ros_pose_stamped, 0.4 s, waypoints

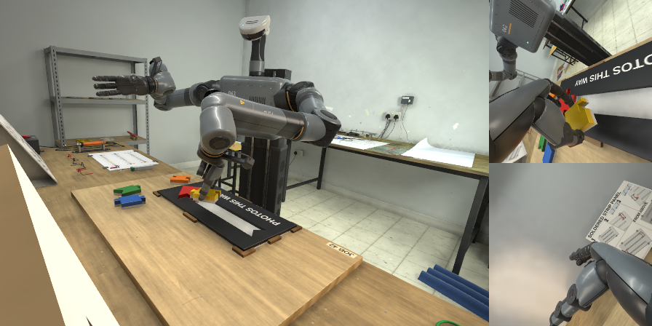R 514 -283 1214, 89 46 -2, 46 -88 -13, 96, tips 17 -13 122, 29 106 124, 6 107 125, -18 107 121. L 565 103 946, 7 -34 -94, 94 34 -6, 29, tips 18 -14 123, 26 -74 125, 6 -45 64, -14 -43 56. Base. Camera 1140 483 1209, -88 -41 -26, -44 90 6
right_pose: {position: {x: 0.5136, y: -0.2834, z: 1.2140}, orientation: {x: -0.704, y: -0.123, z: -0.666, w: 0.212}}
right_gripper: {position: 0.0960}
right_thumb: {thumb_x: 0.0168, thumb_y: -0.0127, thumb_z: 0.1219}
right_index: {index_x: 0.0291, index_y: 0.1059, index_z: 0.1235}
right_middle: {middle_x: 0.0056, middle_y: 0.1070, middle_z: 0.1246}
right_ring: {ring_x: -0.0180, ring_y: 0.1068, ring_z: 0.1211}
left_pose: {position: {x: 0.5649, y: 0.1029, z: 0.9465}, orientation: {x: 0.559, y: 0.810, z: -0.121, w: 0.126}}
left_gripper: {position: 0.0287}
left_thumb: {thumb_x: 0.0177, thumb_y: -0.0143, thumb_z: 0.1234}
left_index: {index_x: 0.0260, index_y: -0.0742, index_z: 0.1249}
left_middle: {middle_x: 0.0056, middle_y: -0.0449, middle_z: 0.0637}
left_ring: {ring_x: -0.0136, ring_y: -0.0430, ring_z: 0.0564}
base: {forward: 0.0000, left: 0.0000, turn_left: 0.000}

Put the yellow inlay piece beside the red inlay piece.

right_pose: {position: {x: 0.5135, y: -0.2837, z: 1.2139}, orientation: {x: -0.704, y: -0.123, z: -0.666, w: 0.212}}
left_pose: {position: {x: 0.5305, y: 0.0837, z: 0.9417}, orientation: {x: 0.679, y: 0.714, z: -0.135, w: 0.105}}
left_gripper: {position: 0.0132}
left_thumb: {thumb_x: 0.0199, thumb_y: -0.0285, thumb_z: 0.1214}
left_index: {index_x: 0.0250, index_y: -0.0604, index_z: 0.1221}
left_middle: {middle_x: 0.0056, middle_y: -0.0450, middle_z: 0.0637}
left_ring: {ring_x: -0.0135, ring_y: -0.0431, ring_z: 0.0565}
base: {forward: -0.0001, left: 0.0000, turn_left: 0.000}
